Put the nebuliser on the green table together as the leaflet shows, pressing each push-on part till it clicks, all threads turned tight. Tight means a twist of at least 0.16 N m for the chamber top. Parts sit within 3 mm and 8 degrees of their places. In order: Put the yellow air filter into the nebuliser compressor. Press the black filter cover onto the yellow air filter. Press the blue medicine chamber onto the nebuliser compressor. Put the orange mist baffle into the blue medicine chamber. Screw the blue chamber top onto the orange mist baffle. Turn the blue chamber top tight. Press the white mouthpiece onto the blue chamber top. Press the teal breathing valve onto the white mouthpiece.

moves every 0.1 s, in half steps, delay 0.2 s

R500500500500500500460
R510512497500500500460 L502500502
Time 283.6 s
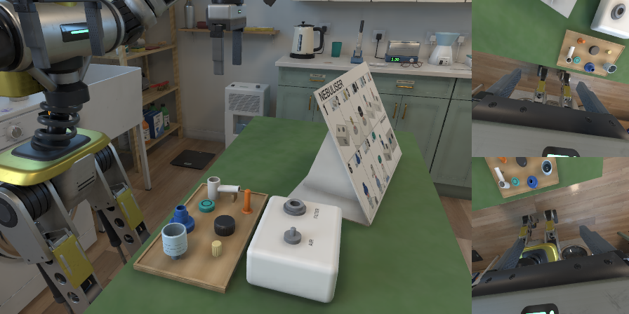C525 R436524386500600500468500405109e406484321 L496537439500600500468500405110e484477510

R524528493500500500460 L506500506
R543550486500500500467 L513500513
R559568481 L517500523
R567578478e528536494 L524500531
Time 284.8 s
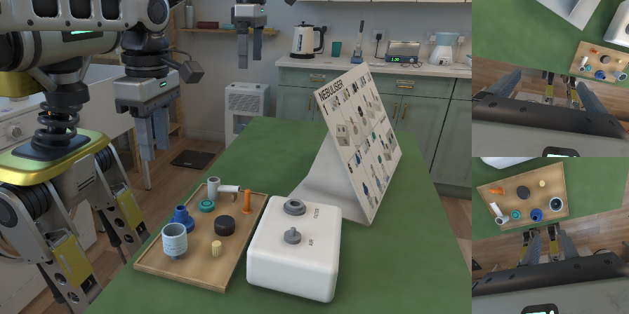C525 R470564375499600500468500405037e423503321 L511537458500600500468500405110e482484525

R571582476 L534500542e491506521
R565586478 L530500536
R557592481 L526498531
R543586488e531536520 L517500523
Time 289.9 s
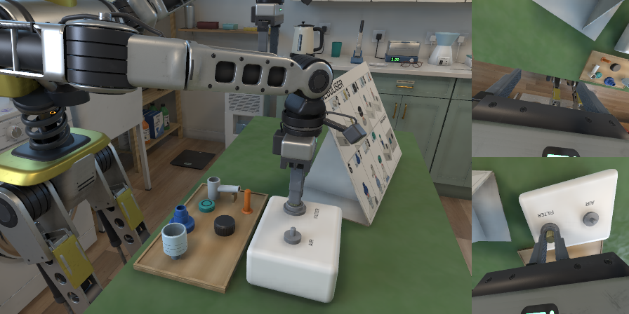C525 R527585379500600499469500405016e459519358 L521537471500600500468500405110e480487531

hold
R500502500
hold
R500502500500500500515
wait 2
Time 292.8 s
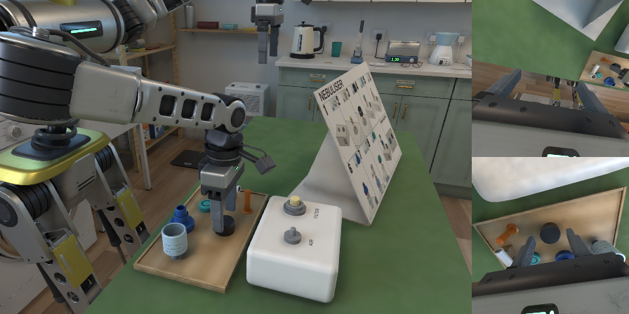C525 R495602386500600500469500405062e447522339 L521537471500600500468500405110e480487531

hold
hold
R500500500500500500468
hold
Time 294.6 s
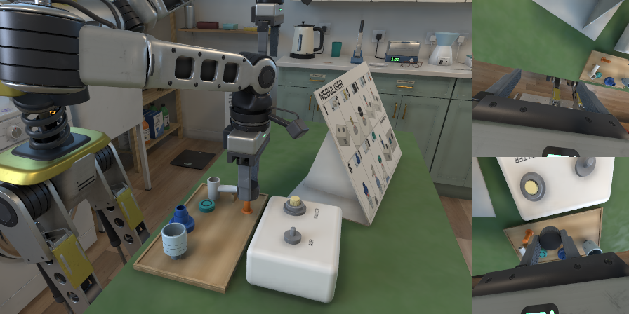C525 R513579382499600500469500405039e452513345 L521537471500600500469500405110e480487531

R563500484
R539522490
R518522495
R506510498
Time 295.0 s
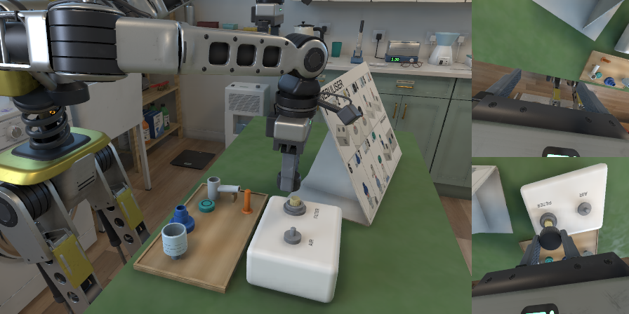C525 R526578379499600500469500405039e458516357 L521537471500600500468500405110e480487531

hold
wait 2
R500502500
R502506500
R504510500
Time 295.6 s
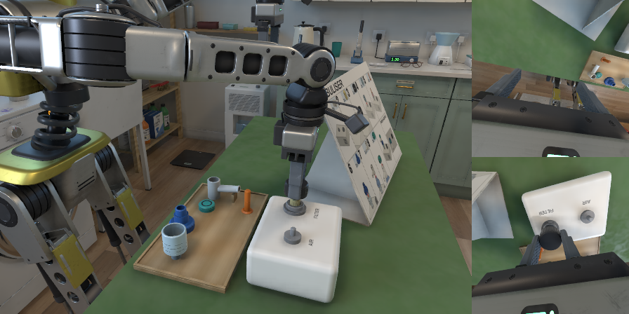C525 R527579379500600500469500405039e459516358 L521537471500600500468500405110e480487531

R502512500
R500512500
R500512500
R500510500
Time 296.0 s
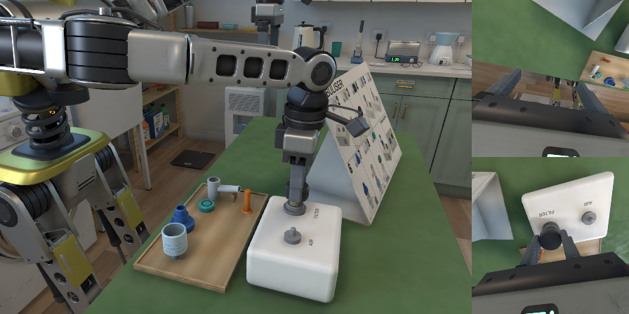C525 R527581379500600500469500405039e459518359 L521537471500600500468500405110e480487531

R500510500
R500512500
R500512500
R500510500
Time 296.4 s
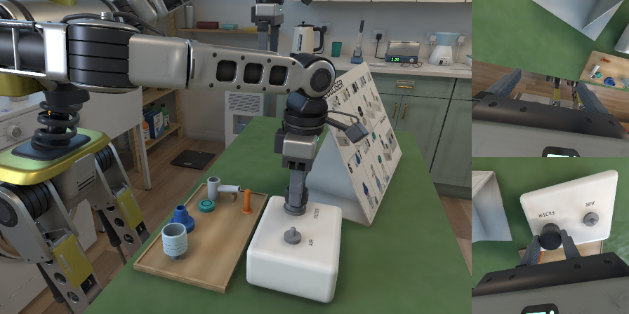C525 R527584379500600500469500405039e459519359 L521537471500600500468500405110e480487531

R500510500
R500514500
R500520500
R500514500
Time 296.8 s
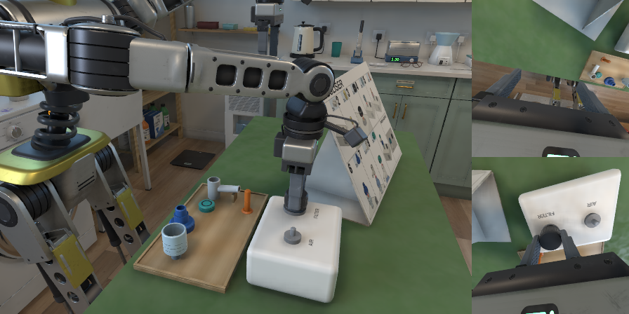C525 R527586379500600500469500405039e459520360 L521537471500600500468500405110e480487531

R500518500
R500524500
R500528500
R500532500
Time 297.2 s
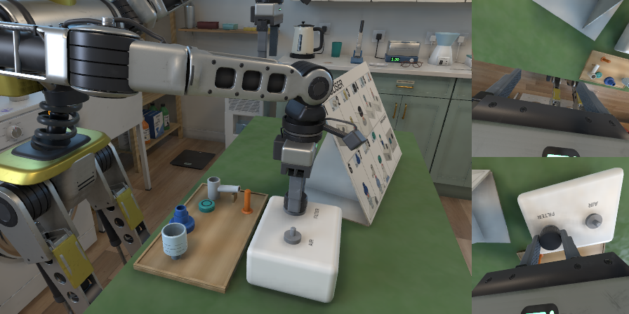C525 R527586379500600500468500405039e459520359 L520537471500600500468500405110e480487531

R502502500
hold
hold
hold
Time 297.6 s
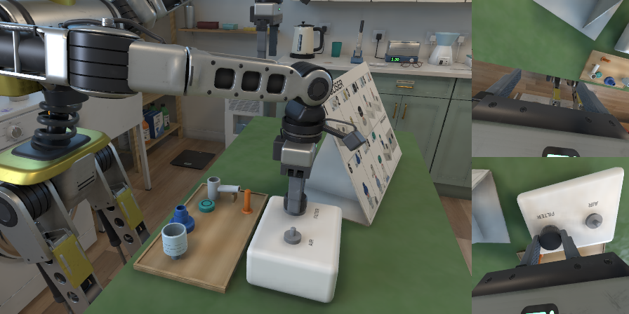C525 R527586379500600500468500405039e459520359 L521537471500600500468500405110e480487531

hold
hold
R502500500
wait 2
R502496500
hold
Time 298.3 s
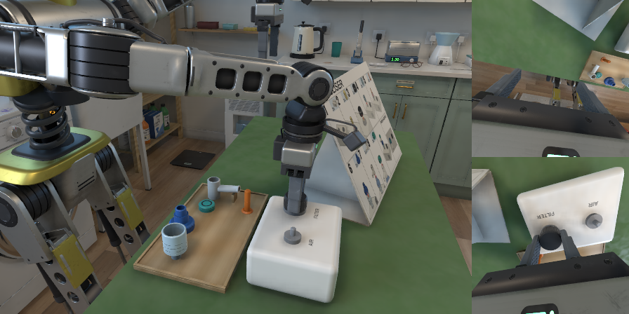C525 R527586379500600500469500405039e459520359 L521537471500600500468500405110e480487531

R502494500
hold
hold
R502496500500500500517
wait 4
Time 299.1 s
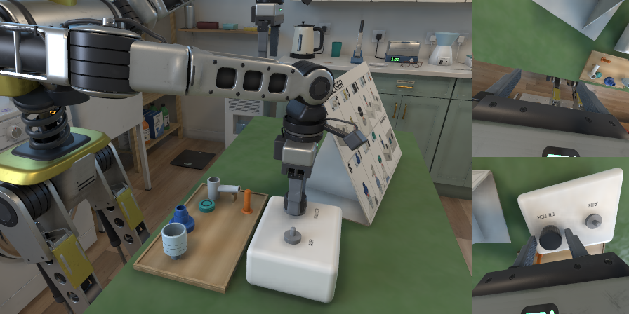C525 R528586379500600500468500405056e459520359 L521537471500600500468500405110e480487531

hold
R498480500
R492462498500500500506
R465458492
R433472486
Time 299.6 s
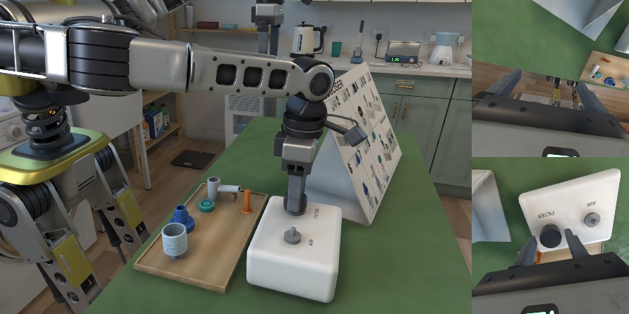C525 R526581379500600500469500405062e458518358 L521537471500600500468500405110e480487531

R411492481
R403510481
R403518481500500500500
R401520479
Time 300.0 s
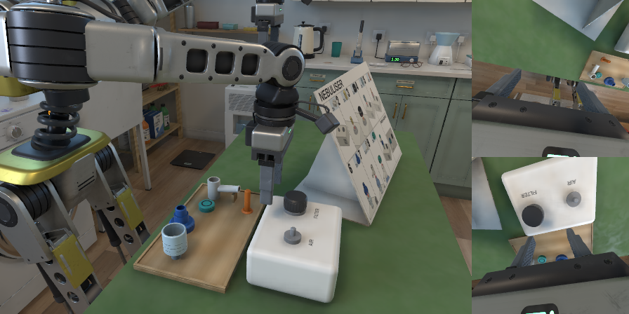C525 R510579375500600500469500405062e448513340 L521537471500600500468500405110e480487531

R401520479
R401520479
R401520481
R407520481e436500460
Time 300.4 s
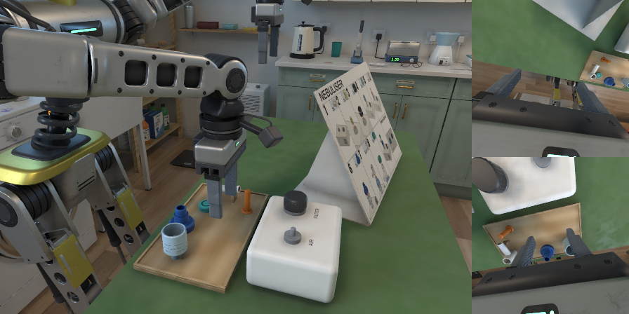C525 R487584370501600500469500405062e434514326 L521537471500600500468500405110e480487531

R427526486
R451530491
R476522497
hold
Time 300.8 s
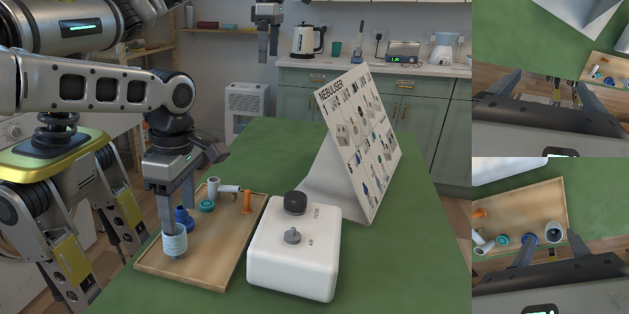C525 R473589367500600500469500405062e423515319 L521537471500600500469500405110e480486531

R500500500
hold
hold
R502518500 Le498508498
R502536498
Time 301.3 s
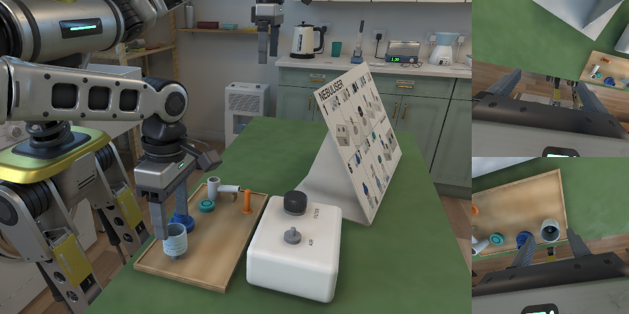C525 R473589367500600500469500405062e423515319 L521537471500600500469500405110e480486531

R500542498
R502534500
R500524502
hold
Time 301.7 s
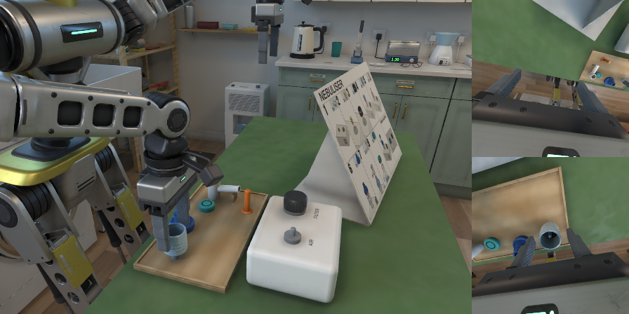C525 R473597367500600500469500405062e423520319 L521537471500600500468500405110e480487531

hold
R498500500500500500468
hold
hold
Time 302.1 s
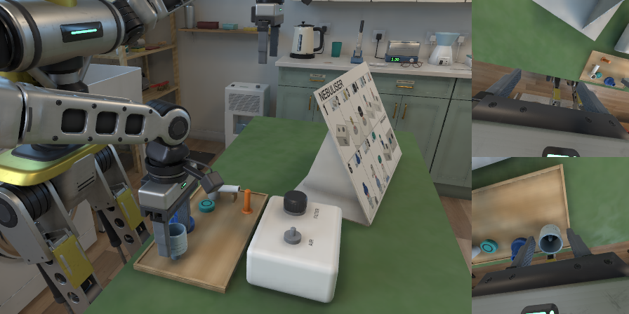C525 R473598367500600500469500405053e424520320 L521537471500600500468500405110e480487531

hold
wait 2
R500480500
R504458498
R522440495
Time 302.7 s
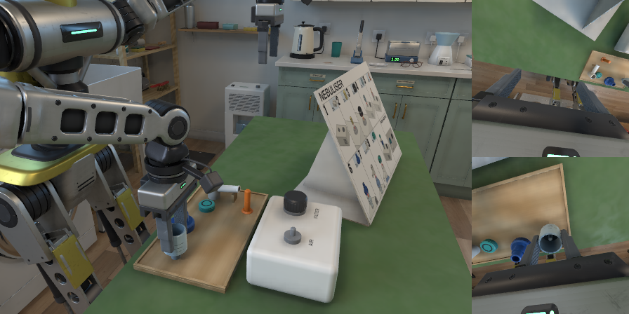C525 R473595367500600500469500405041e423520319 L521537471500600500468500405110e480487531

R542436492
R567444488
R585458483
R593466481e552482533
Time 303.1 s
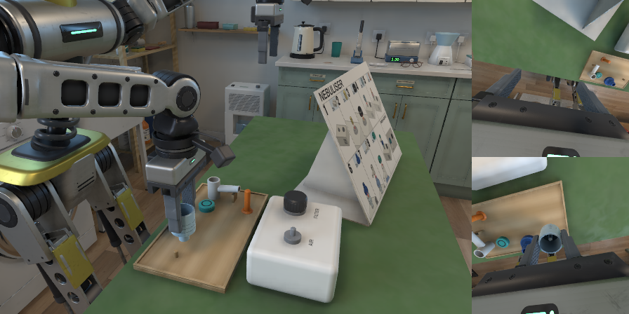C525 R484583365500600500469500405041e426515321 L521537471500600500469500405110e480487531

R593468481
R595468481
R593470481
R593470481
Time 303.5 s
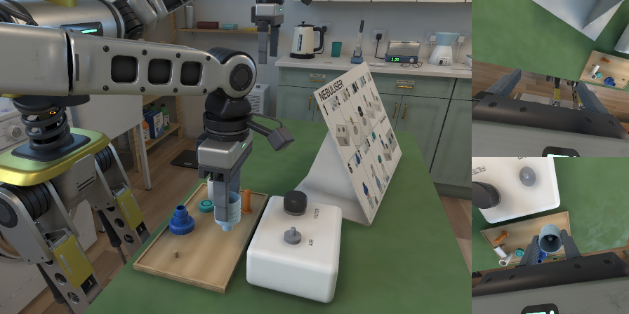C525 R502577361500600500469500405041e438512329 L521537471500600500468500405110e480487531

R589472483
R571486486
R551504489
R526508493
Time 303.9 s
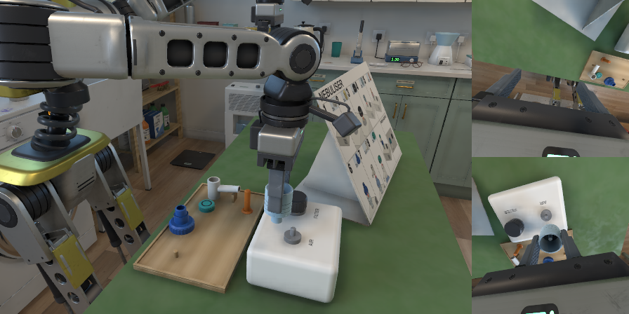C525 R521572358499600500469500405041e450512342 L521537471500600500468500405110e480487530

hold
R500500498
hold
hold
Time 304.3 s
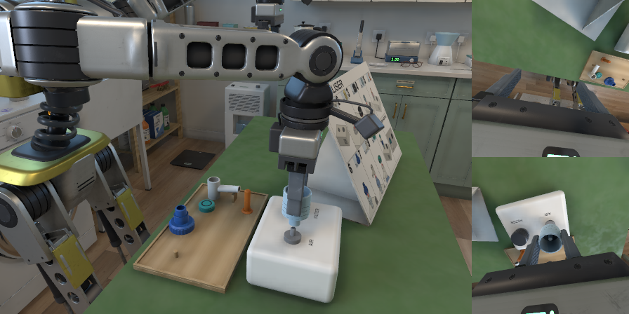C525 R523573358500600500469500405041e452513345 L521537471500600500468500405110e480487530

hold
R500502500
R500506500
R500510502
R500512502
R500512500
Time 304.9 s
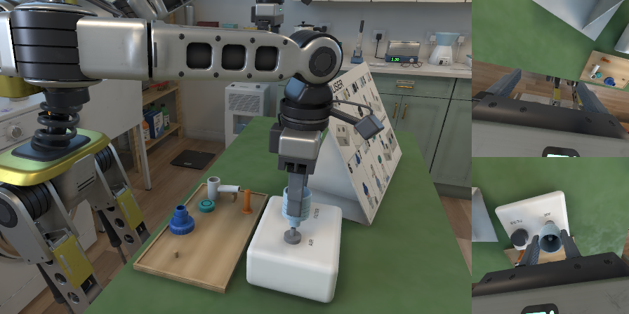C525 R523573358500600500469500405041e452514345 L521537471500600500468500405110e480487531

R500512500
R500510500
R500512500
R500516500
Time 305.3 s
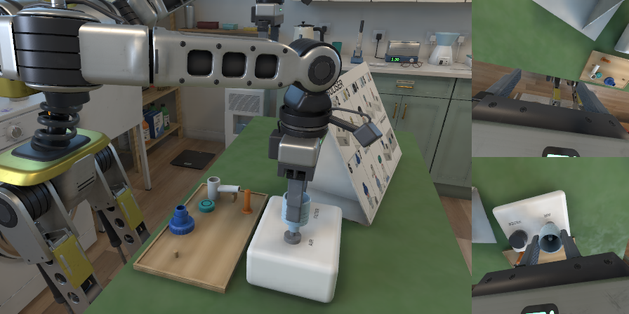C525 R523576358500600500469500405041e452515345 L521537471500600500468500405110e480487531

R500512500
R500510500
R500512500
R500516498
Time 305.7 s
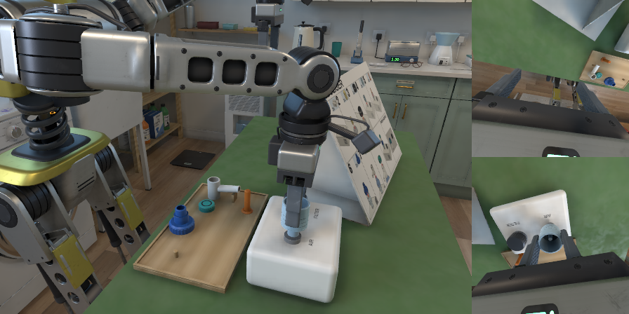C525 R523578358500600500469500405041e452516345 L521537471500600500468500405110e480487531

R500520498
R500524498
R500530500
R500534498
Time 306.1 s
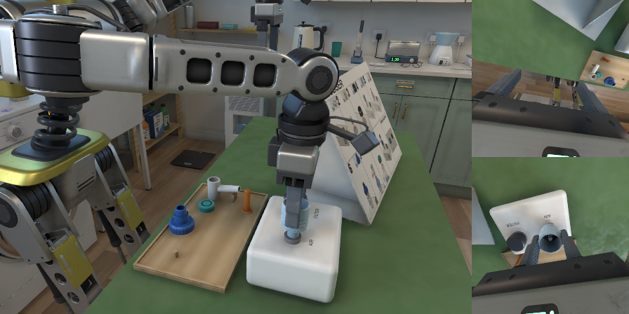C525 R523578358501600500469500405041e452517345 L520537472500600500468500405110e480487531

R502502498
hold
hold
hold
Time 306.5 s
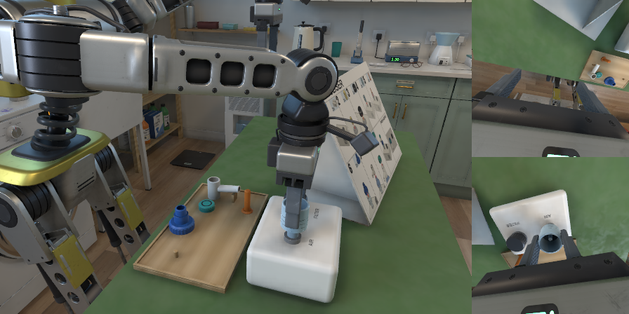C525 R523578358500600500469500405041e452516345 L521537471500600500469500405110e480487531

hold
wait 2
R500500498
hold
hold
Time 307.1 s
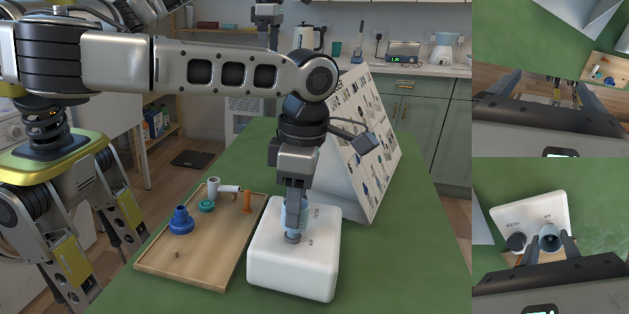C525 R523578358500600500469500405041e452516345 L521537471500600500469500405110e480487531

hold
R502498498
R502496498
hold
hold
R500494498
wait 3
R502494498500500500515
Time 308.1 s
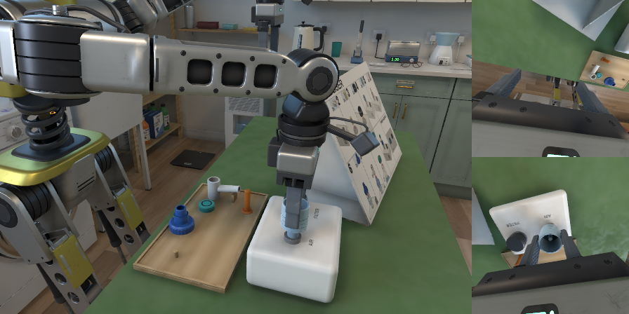C525 R523578358500600500469500405041e452516345 L521537471500600500469500405110e480487531

R502496498
hold
hold
hold
hold
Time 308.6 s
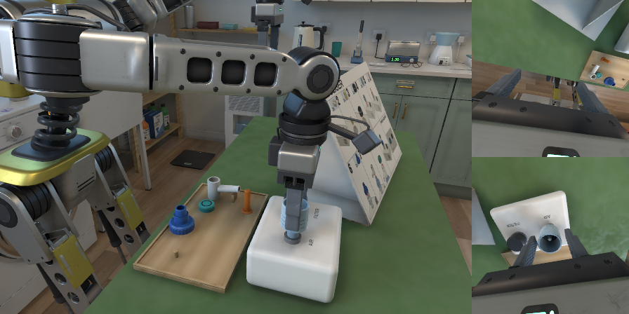C525 R523578358501600500469500405056e452516345 L521537471500600500468500405110e480487530

R498478502
R496456506
R491444527
R483450551500500500477
R474480576
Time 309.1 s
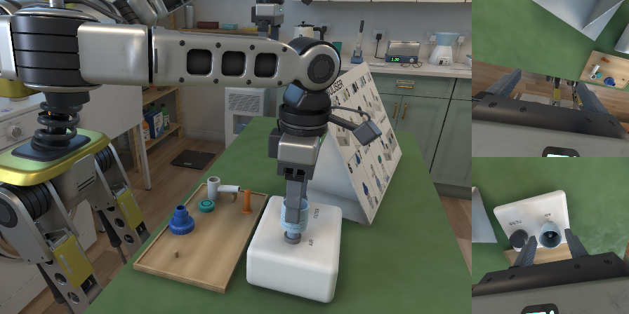C525 R523572359501600500469500405056e451512345 L521537471500600500468500405110e480487531

R469512588500500502500
R467532594
R467536594
R467540594
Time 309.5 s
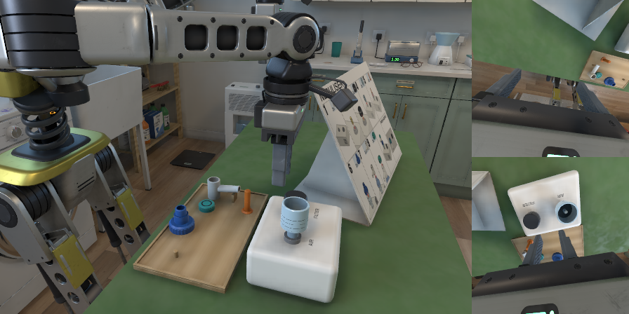C525 R516571377500600500469500405033e452511345 L521537471500600500469500405110e480487531

R469542592
R471552584
R474562572
R483562547
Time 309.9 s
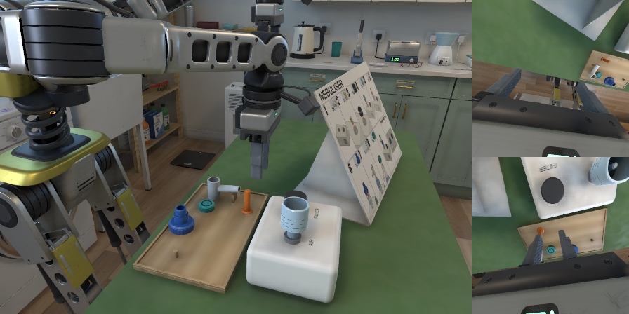C525 R510578395500600500469500405033e455515350 L521537471500600500469500405110e480487531

R491554523
R496532508
R500512502
hold
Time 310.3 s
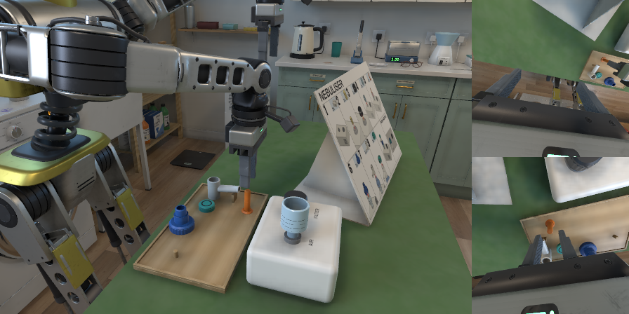C525 R506591403499600500469500405033e456521353 L521537471500600500468500405110e480487530

hold
hold
R502510498
R502522498
R502528498
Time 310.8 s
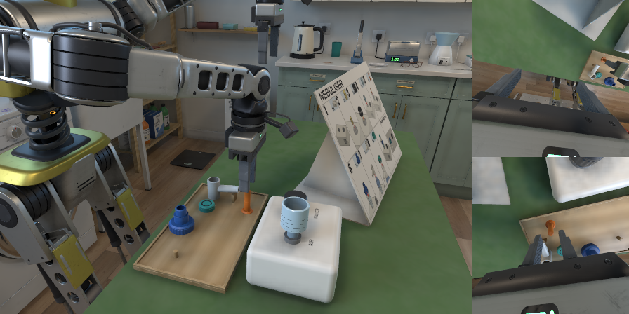C525 R506591403500600500469500405033e456521353 L521537471500600500468500405110e480487531

R500524500
R500514500
hold
hold
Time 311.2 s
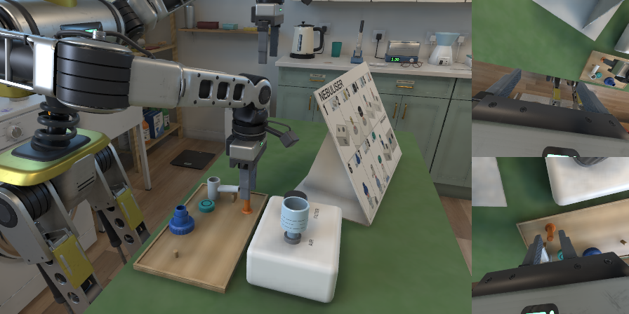C525 R506597403499600500469500405033e457524354 L521537471500600500468500405110e480487531

R500500500500500500476
hold
hold
hold
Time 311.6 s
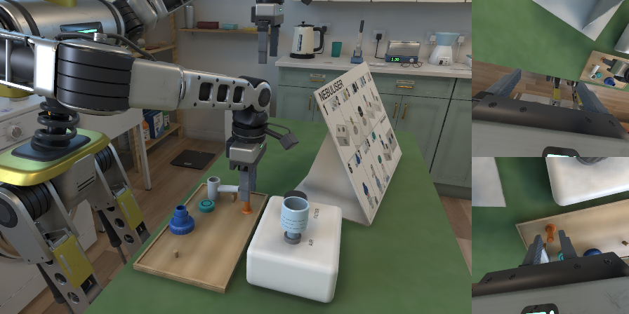C525 R506597403500600500469500405012e457524354 L521537471500600500468500405110e480487531

hold
R500500500500500500496
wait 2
R500478500
R502454496
R505428484e495456484
R510416467
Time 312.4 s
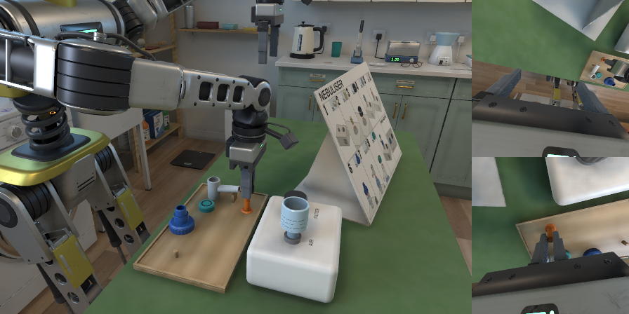C525 R507592403500600500469500405012e456521353 L521537471500600500468500405110e480487531

R517418449
R522428433
R528438420
R531448414
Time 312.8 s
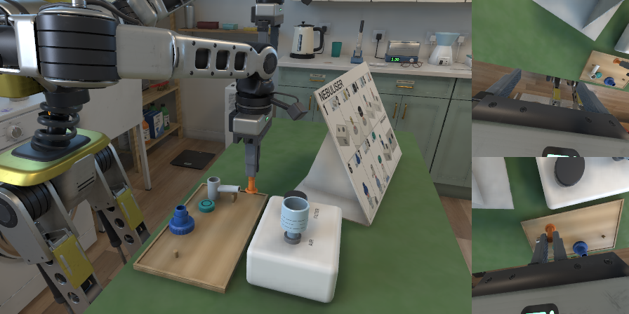C525 R510575393500600500469500405012e454512348 L521537471500600500468500405110e480487531

R531454412
R531456408
R531458408
R529462414
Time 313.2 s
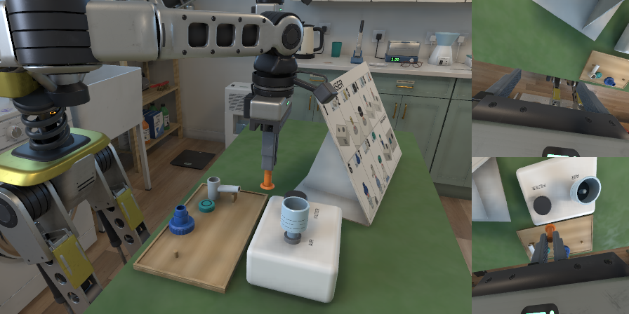C525 R516566376500600500469500405012e451509345 L521537471500600500468500405110e480487531

R524478431
R517496449
R509504473
R504502492
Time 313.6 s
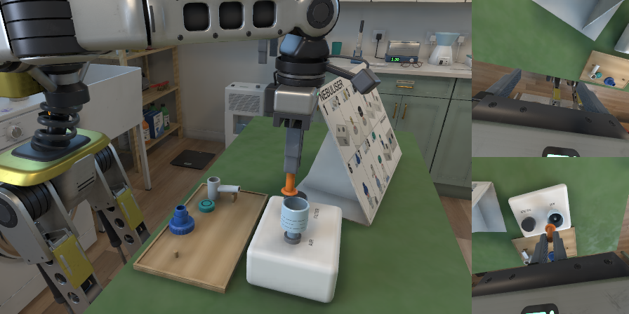C525 R522560359499600500469500405012e452508346 L521537471500600500468500405110e480487531

hold
hold
hold
R502508500
R502518500
